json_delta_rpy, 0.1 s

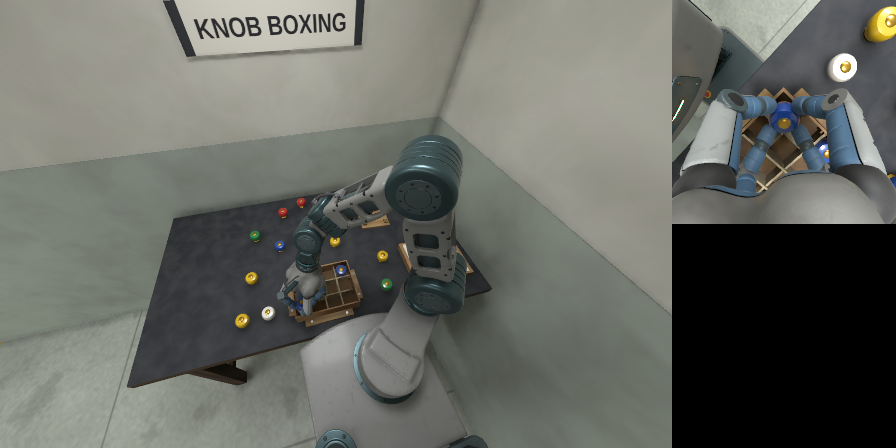R 277 163 74, -21 23 -95, 98 -3 -22, 34, tips 0 -26 158, 26 0 157, 0 28 158, -27 0 158. Base. Camera 13 140 740, 61 -19 -77, -30 -95 0

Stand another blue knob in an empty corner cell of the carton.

{"arm": {"position": {"x": -0.1, "y": 0.0, "z": -4.4}, "grip": 0.12, "thumb": {"thumb_x": 0.0, "thumb_y": -2.2, "thumb_z": 0.4}, "index": {"index_x": 3.3, "index_y": 0.0, "index_z": 0.2}, "middle": {"middle_x": 0.0, "middle_y": 4.3, "middle_z": 1.2}, "ring": {"ring_x": -3.2, "ring_y": 0.0, "ring_z": 1.0}}}
